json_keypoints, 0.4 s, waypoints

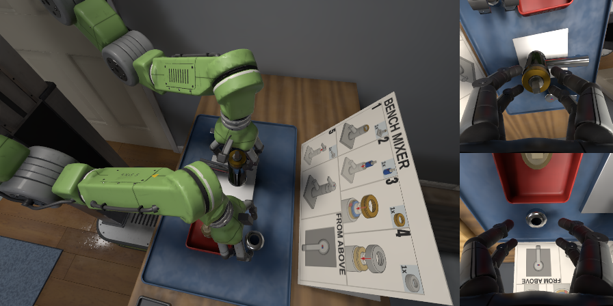R 602 -193 909, 34 0 -94, -1 100 0, 69, tips 18 -43 147, 18 42 147, -18 42 146, -18 -42 146. L 556 -22 970, 0 0 -100, -98 20 0, 43, tips 18 30 146, 18 -30 146, -18 -30 147, -18 30 146. Base. Camera 607 -306 1463, -13 51 -85, 98 18 -4
{"right": {"points": [561.2, -193.6, 1021.8, 602.0, -238.0, 908.9, 601.6, -148.7, 908.9], "thumb": [18.3, -42.8, 146.6], "index": [18.4, 42.5, 146.5], "middle": [-18.4, 41.9, 146.2], "ring": [-18.4, -42.0, 146.5]}, "left": {"points": [555.1, -21.9, 1089.8, 524.5, -16.0, 969.7, 586.5, -28.6, 969.9], "thumb": [18.3, 29.7, 146.2], "index": [18.4, -29.6, 146.3], "middle": [-18.4, -29.6, 146.5], "ring": [-18.4, 29.8, 146.2]}, "base": [0.0, 0.0, 0.000]}

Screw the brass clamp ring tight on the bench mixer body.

{"right": {"points": [561.5, -193.9, 1021.7, 602.3, -238.4, 908.7, 601.8, -148.8, 908.8], "thumb": [18.4, -43.0, 146.5], "index": [18.4, 42.8, 146.5], "middle": [-18.4, 42.2, 146.3], "ring": [-18.4, -42.3, 146.5]}, "left": {"points": [555.1, -21.8, 1089.8, 530.0, -16.7, 969.8, 580.7, -27.5, 969.9], "thumb": [18.3, 23.2, 146.2], "index": [18.4, -23.4, 146.3], "middle": [-18.4, -21.7, 146.5], "ring": [-18.4, 23.6, 146.2]}}
